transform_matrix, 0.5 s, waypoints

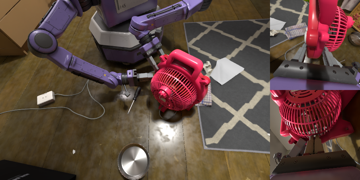R 465 -105 148, 46 89 0, -1 0 -100, 7. L 458 -44 202, 73 13 -67, 18 -98 1, 55. Camera 807 -334 720, -48 18 -86, 50 86 -10
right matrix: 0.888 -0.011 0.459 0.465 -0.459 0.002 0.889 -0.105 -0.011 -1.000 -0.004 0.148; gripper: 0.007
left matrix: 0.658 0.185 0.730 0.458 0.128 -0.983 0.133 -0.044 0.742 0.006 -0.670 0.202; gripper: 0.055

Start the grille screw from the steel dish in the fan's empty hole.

right matrix: 0.888 -0.011 0.460 0.463 -0.460 0.002 0.888 -0.111 -0.011 -1.000 -0.004 0.148; gripper: 0.000
left matrix: 0.657 0.179 0.732 0.458 0.124 -0.984 0.129 -0.045 0.743 0.006 -0.669 0.202; gripper: 0.016
